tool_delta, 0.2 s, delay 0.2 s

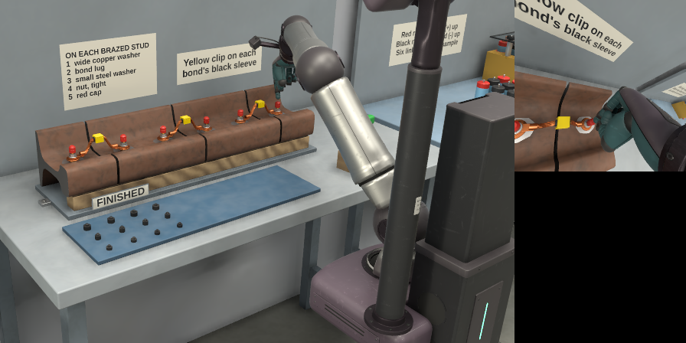R 86 592 1830, 0 100 0, -13 0 99, 0, tips 21 44 81, 18 45 124, 6 44 74, -10 40 66, -22 39 60. Base. Camera 1539, 2 41 91, 100 -4 0

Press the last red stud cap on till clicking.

R500501499500500500500t501500500i499503502m500500500r500500500l500500500 B500500500
